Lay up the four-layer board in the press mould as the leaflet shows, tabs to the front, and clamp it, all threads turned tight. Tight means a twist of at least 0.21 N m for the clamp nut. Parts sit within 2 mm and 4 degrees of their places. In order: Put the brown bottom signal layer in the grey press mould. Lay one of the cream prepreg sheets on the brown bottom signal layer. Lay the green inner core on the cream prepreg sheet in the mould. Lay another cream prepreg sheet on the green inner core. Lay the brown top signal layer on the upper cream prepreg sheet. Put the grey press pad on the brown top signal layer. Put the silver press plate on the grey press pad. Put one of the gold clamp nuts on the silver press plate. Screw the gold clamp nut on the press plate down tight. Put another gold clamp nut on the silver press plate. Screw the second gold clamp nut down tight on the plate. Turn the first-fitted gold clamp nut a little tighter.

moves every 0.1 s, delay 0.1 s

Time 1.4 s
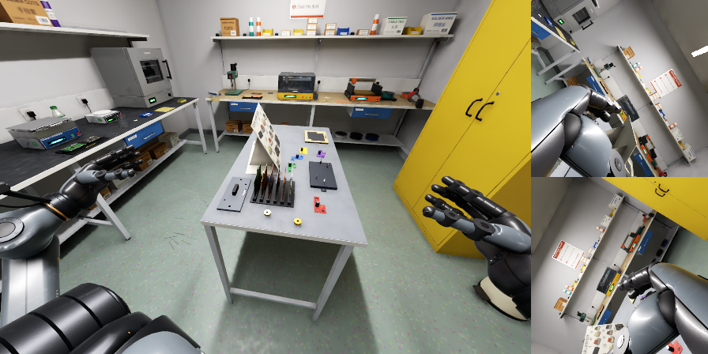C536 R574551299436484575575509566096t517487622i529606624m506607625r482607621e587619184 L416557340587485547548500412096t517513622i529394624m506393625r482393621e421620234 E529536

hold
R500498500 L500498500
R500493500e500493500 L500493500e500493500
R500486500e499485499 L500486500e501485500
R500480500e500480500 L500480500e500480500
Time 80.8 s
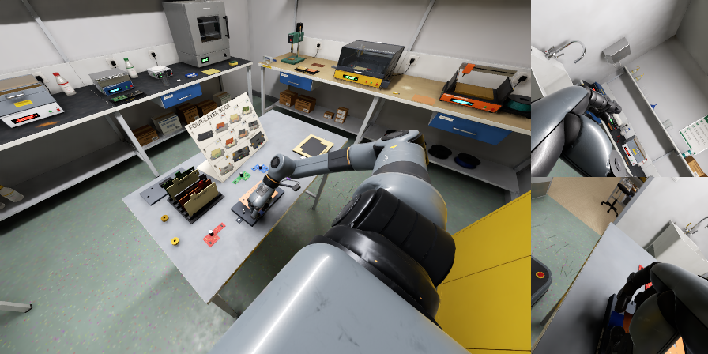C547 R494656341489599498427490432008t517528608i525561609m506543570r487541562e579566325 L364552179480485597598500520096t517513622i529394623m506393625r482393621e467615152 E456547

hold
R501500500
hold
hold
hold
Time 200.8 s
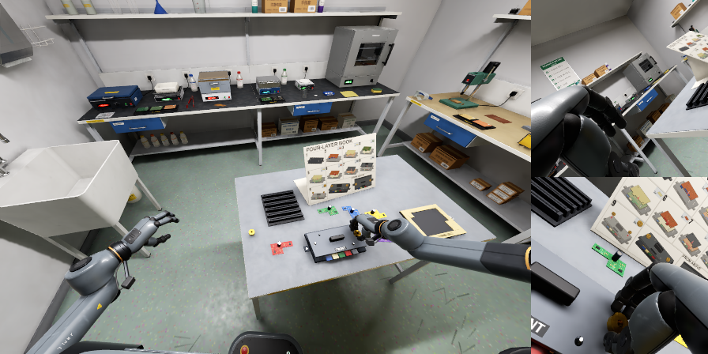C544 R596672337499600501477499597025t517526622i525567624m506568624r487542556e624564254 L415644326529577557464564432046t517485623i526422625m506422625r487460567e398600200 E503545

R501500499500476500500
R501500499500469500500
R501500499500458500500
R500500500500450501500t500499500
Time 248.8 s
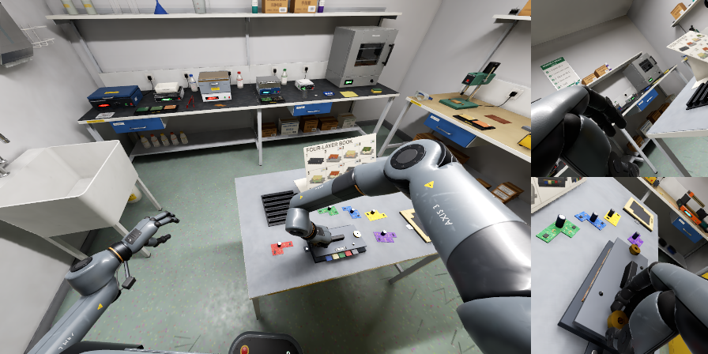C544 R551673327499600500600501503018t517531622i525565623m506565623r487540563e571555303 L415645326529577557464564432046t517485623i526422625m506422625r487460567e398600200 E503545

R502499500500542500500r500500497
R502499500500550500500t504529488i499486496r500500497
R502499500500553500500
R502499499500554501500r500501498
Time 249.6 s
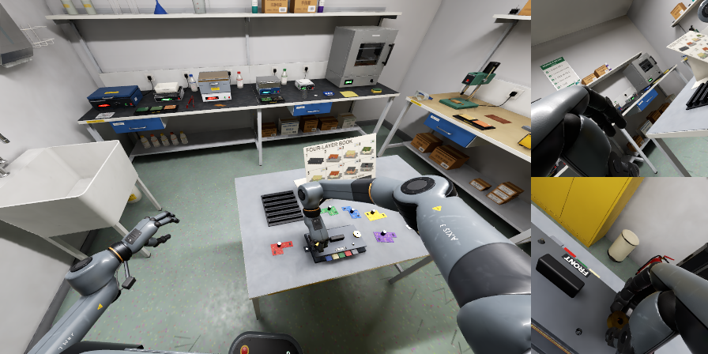C544 R551673327499600500507500400017t516531622i525565624m506565623r487541558e582572296 L415645326529577557464564432046t517485623i526422625m506422625r487460567e398600200 E503545

R500500498500554501500
R500499498501553501500r500501499
R500500498500553501500
R499500499500554501500e538496472
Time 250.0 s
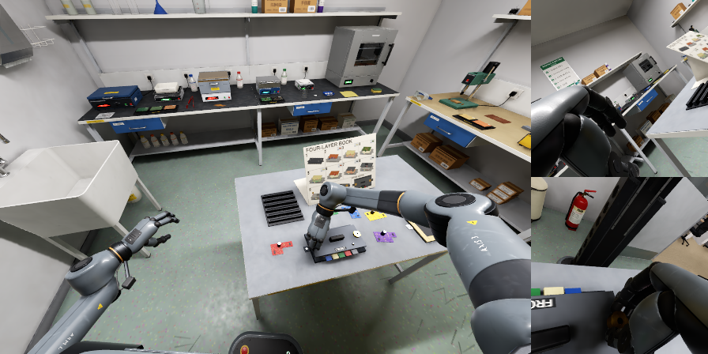C544 R551673327499600500432499427017t516531622i525565624m506565623r486542557e597574287 L415645326529577557464564432046t517485623i526422625m506422625r487460567e398600200 E503545

R499499499500553501500
R499500499501553501500
R498500499501553500500
R498499499500554500500
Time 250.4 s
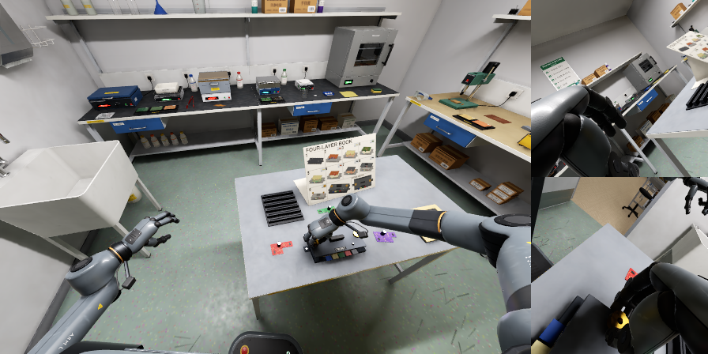C544 R551673327500600500400500499017t517531622i525565624m506565623r486543557e612571274 L415645326529577557464564432046t517485623i526422625m506422625r487460567e398600200 E503545

R498500500500554501500
R498500501501553501500
R497499501501553501500
R497499502501553501500e494483515
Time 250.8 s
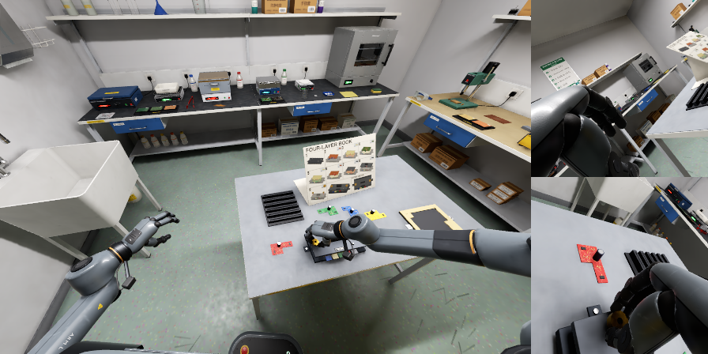C544 R551673327498600500432499573017t517530623i525564624m506565623r486543557e617564269 L414645326529577557464564432046t517485623i526422625m506422625r487460567e398600201 E503545

R497499502500553500500
R498499502500553499500
R499500502500553499500e485516515
R499500502500553499500
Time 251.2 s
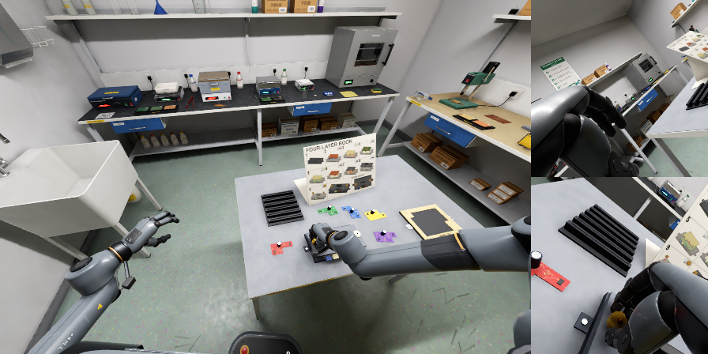C544 R551673327498600500506500600017t517530623i525564624m506564623r486543557e613566275 L415645326529577557464564432046t517485623i526422625m506422625r487460567e398600200 E503545

R499500502500553499500e478524517
R499500502500553499500
R500500502500553499500e475527513 L501500501
R501500502500551499500
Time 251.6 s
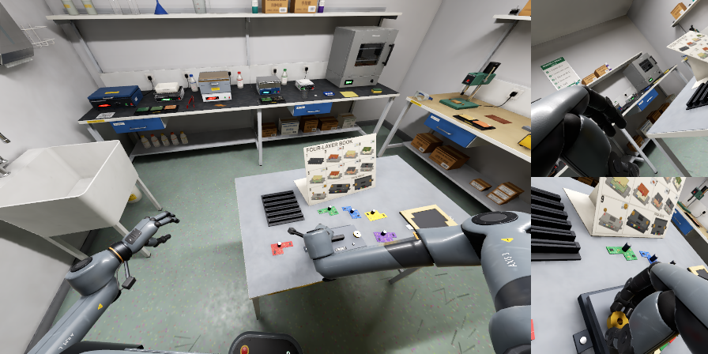C544 R551673327498600500577501564017t517530623i525564624m506564623r486543557e603577281 L415645326529577557464564432046t517485623i526422625m506422625r487460567e398600200 E503545

R501500501499545499500e478521507
R501500501499536500500
R500500500500521500500
hold
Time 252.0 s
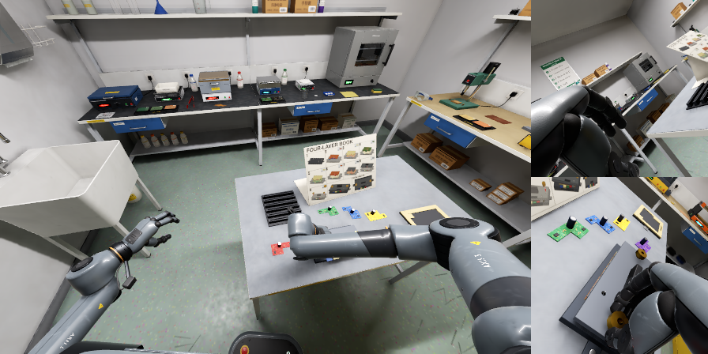C544 R551674327498600500599502515017t517530623i525564624m506564623r486543557e596584282 L415645326529577557464564432046t517485623i526422625m506422625r487460567e398600200 E503545

hold
hold
R501500500500500500500t503523492i499490497m500490496
R501500500500498500500t501508498i500496499m500496499 L499500499
R501500500500486500500t500499500i500501500m500501500
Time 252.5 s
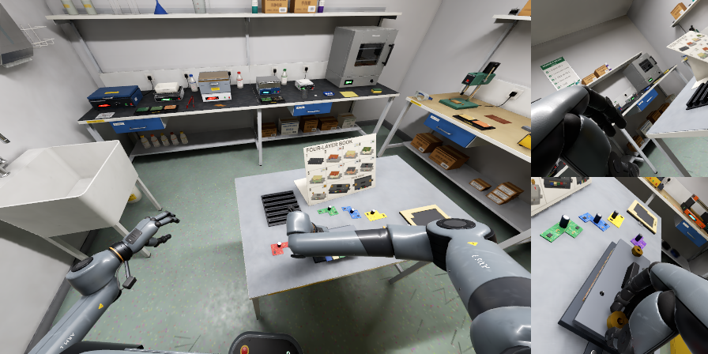C544 R551674327499600500599501515018t517530623i525564624m506564623r486543557e596585283 L415645326529577557464564432046t517485623i526422625m506422625r487460567e398600200 E503545

R501500500500471500500t500499500i500501500e513485499
R500500500500458500500t500499500i500502500m500502500
R500500500500450500500t500499500i500503500m500502500 L501499500
R500500500500446500500t499499499m500503500e525473489
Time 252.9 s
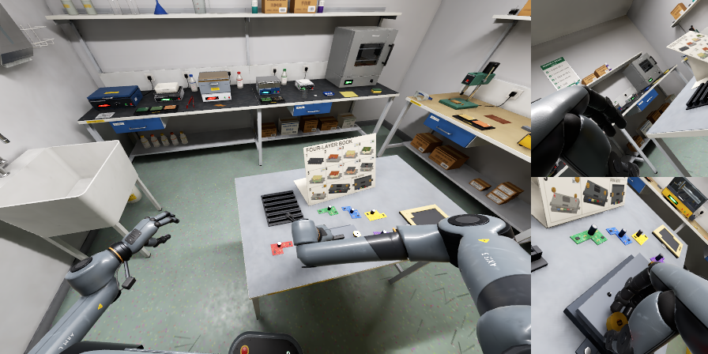C544 R551673327499600500580501560023t517527623i525566624m506566624r486543557e604577281 L415645326529577557464564432046t517485623i526422625m506422625r487460567e398600200 E503545

R500500499500446501500t499499499i500501500m500501500
R500499499500446501500i500499500e522473486
R500499499500446501500
R499499499500445501500t500501500e515479487
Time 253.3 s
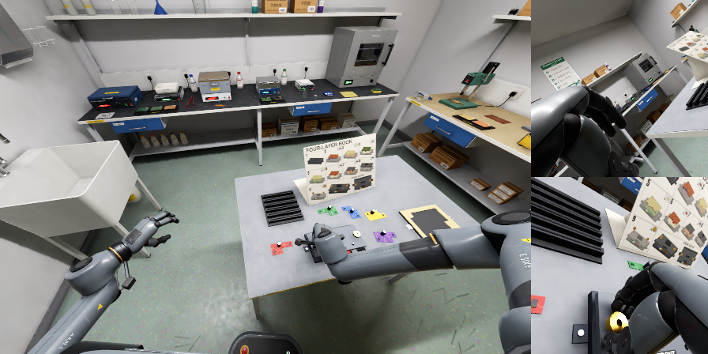C544 R551673327499600500512500599026t517525623i525567624m506568624r486543557e613565275 L415645326529577557464564432046t517485623i526422625m506422625r487460567e398600200 E503545

R499500499500446501500
R499500499500446501500
R501500498500446500500t500502500
R504500499499446499500
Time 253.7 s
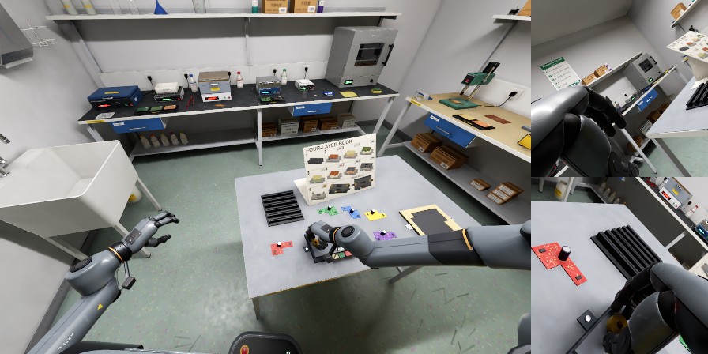C544 R550673327499600501436499577026t517524623i525567624m506568624r486543557e617565269 L415645326529577557464564432046t517485623i526422625m506422625r487460567e398600200 E503545

R504500500499446500500
R501500500499446501500
R500500500500446501500t500498500i500501500r500499502
R500499501500446500500i500502501m500501501r500499505
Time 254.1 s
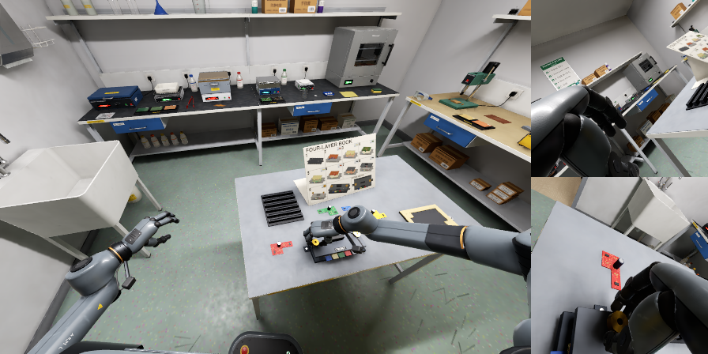C544 R551673327499600501400499505025t517526623i525567624m506568624r486543557e612573273 L414645326529577557464564432046t517485623i526422625m506422625r487460567e398600200 E503545

R500499500499446500500r500499505
R500499500499446499500t500499501m500502501r500499505
R500499501499446499500i500501500m500501500r500499505
R500499501499446499500m500501500r500499504
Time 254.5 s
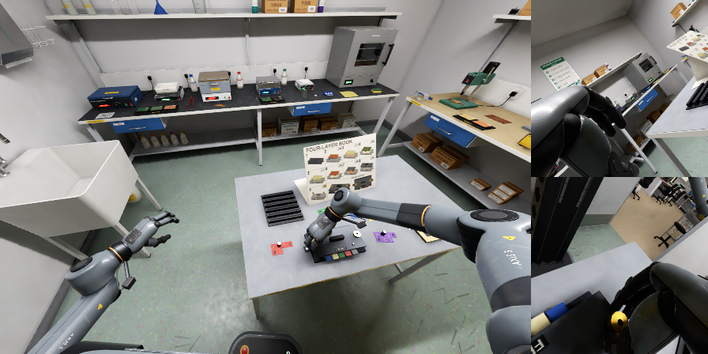C544 R551673327498600501427499431029t517524623i526569625m506569625r487541562e598575286 L415645326529577557464564432046t517485623i526422625m506422625r487460567e398600200 E503545

R499499501500446499500
R499499501500446499500r500500502
R499499500499446499500
R499499500500446499500
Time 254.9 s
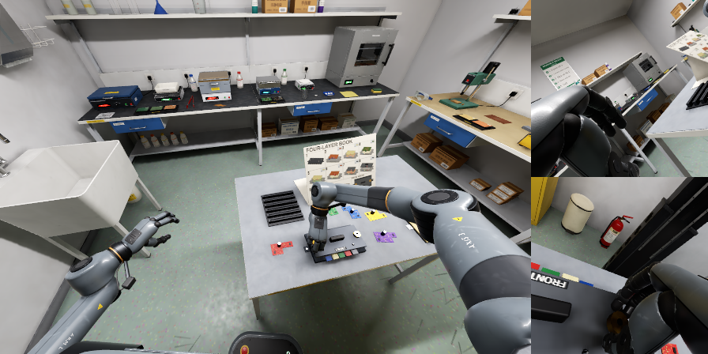C544 R551673327498600501500501400029t517524624i526570625m506570625r487540566e584573295 L415645326529577557464564432046t517485623i526422625m506422625r487460567e398600200 E503545

R499499501500446499500e479482513
R500499501500446498500
R499499500500446499500
R499499500500447499500
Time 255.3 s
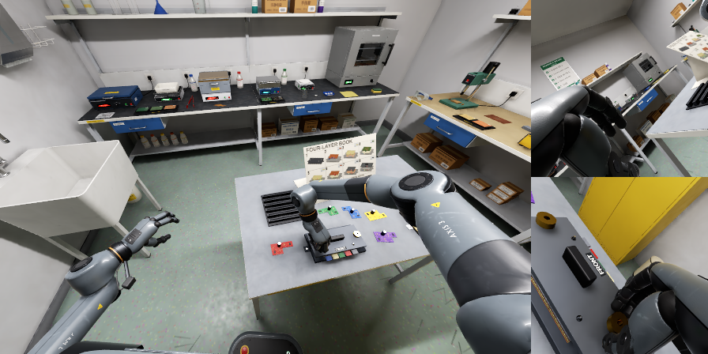C544 R551673327498600501573502432029t517524624i526570625m506570625r487540567e577565300 L415645326529577557464564432046t517485623i526422625m506422625r487460567e398600200 E503545

R499499500500448499500
R499499500500454499500
R500500500500465499500
R500500500500481499500
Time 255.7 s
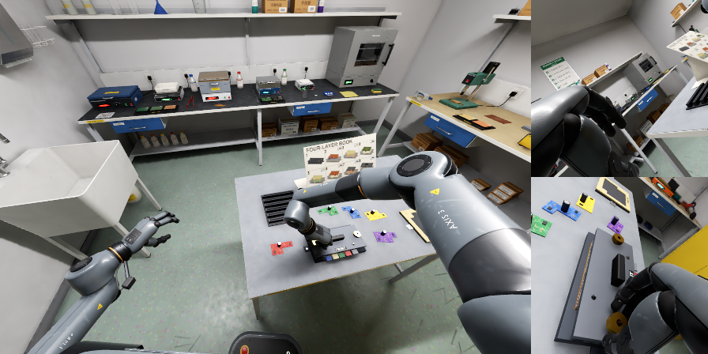C544 R551673327499600500600501499029t517524624i526570625m506570625r487540567e574557302 L415645326529577557464564432046t517485623i526422625m506422625r487460567e398600200 E503545

R500500500500494500500
R500500500500499500500
hold
hold
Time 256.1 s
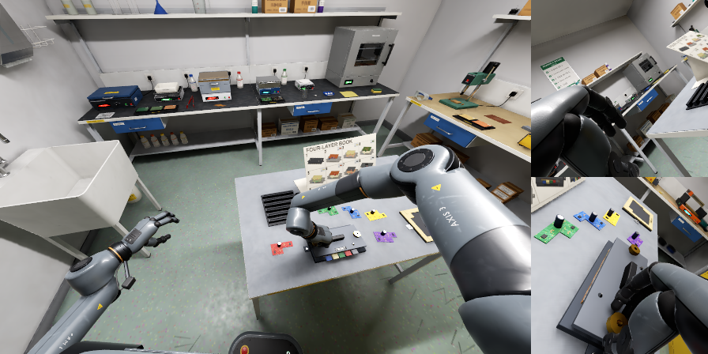C544 R551673327499600500599501510029t517524624i526570625m506570625r487540567e574556302 L415645326529577557464564432046t517485623i526422625m506422625r487460567e398600200 E503545

hold
hold
R500499499
hold
R500500500
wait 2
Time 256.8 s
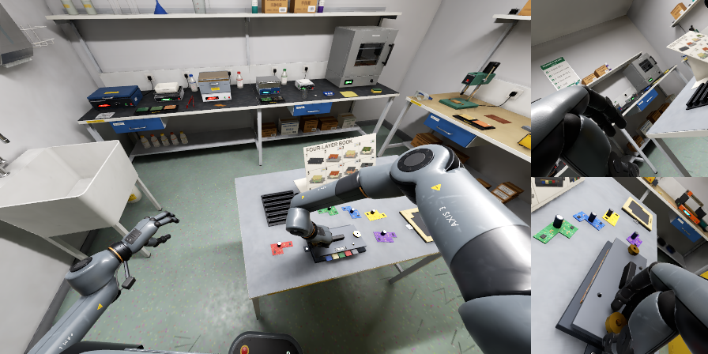C544 R551673327499600500599501510029t517524624i526570625m506570625r487540567e574556302 L415645326529577557464564432046t517485623i526422625m506422625r487460567e398600200 E503545

Rt500506500i500495500m500495500
R499501501
Ri499495500m500495500
Rt500499500i499494500
Rt501512497i499494498m500494498r500500499
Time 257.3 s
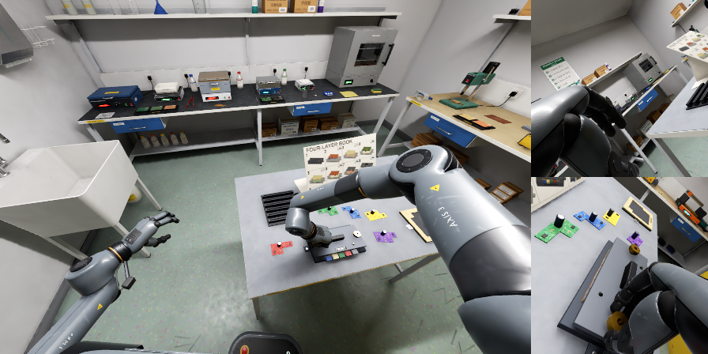C544 R551673327499600500599501510022t516527624i525565625m506566625r487540567e574556302 L415645326529577557464564432046t517485623i526422625m506422625r487460567e398600200 E503545

R500500500499502500500t503525491i499488496m500489495r500500497
R500500500499515500500t505536485i499484494m500485493
R500500500500529500500t504529489i499486495m500487494r500500497
R501500500500542500500t504530488i499484494m500486494r500500497
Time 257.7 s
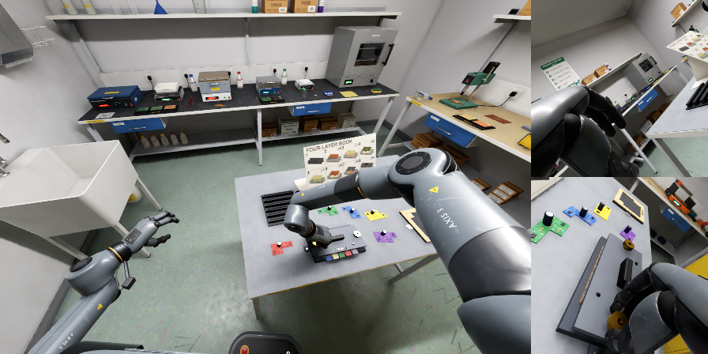C544 R551673327499600499599501487018t516530623i525564625m506564624r487541564e574560302 L415645326529577557464564432046t517485623i526422625m506422625r487460567e398600200 E503545

R501500500500549501500t505533486i499482493m500484493r500500497
R501500499500552501500r500500497
R501500499500553500500r500500497
R500500499500553500500i499483494e511516492
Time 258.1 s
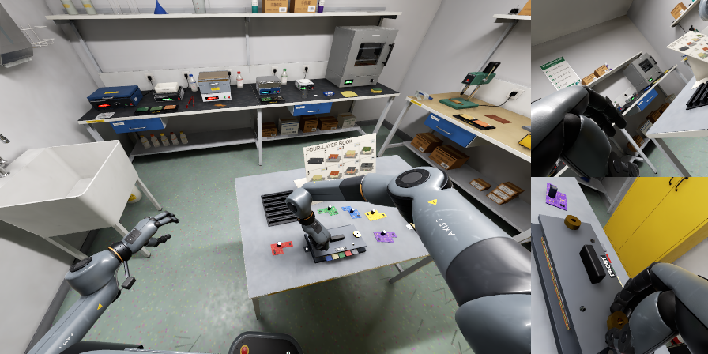C544 R551673327499600499561500421018t516530623i525564624m506564624r487541560e577569298 L414644326529577557464564432046t517485623i526422625m506422625r487460567e398600200 E503545

R500500499500553500500r500501497
R500500499500552501500
R500500499501552501500
R499500499500553500500
